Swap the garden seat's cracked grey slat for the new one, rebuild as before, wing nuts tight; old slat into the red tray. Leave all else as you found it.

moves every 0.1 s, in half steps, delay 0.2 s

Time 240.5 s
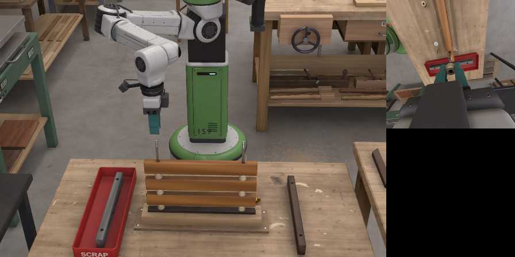C533 R467723588500600500495500400022e428663665

R499514502
R501528503
R502534501
R500532500
R500526500
R500518500
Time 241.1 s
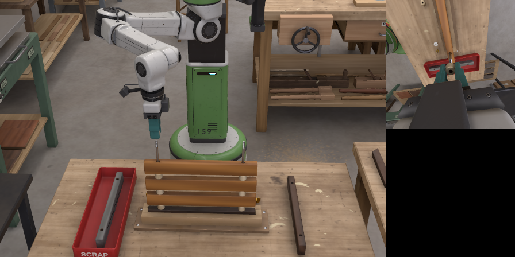C533 R467729588500600500495500400022e427667664

R500510500e500500500
hold
hold
hold
hold
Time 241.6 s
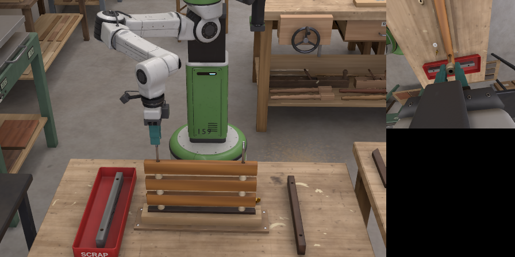C533 R467733588500600500495500400022e427668664

R502512501
R502528501
R500550500
R499564502e496536495
R500562500e498530496
R500548500
